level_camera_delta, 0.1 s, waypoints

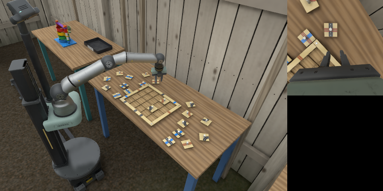R 118 939 1317, 3 98 19, 99 -5 9, 31. Base. Camera 1809, 0 64 77, 100 0 0

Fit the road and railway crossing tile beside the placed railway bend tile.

R486518566516514505500
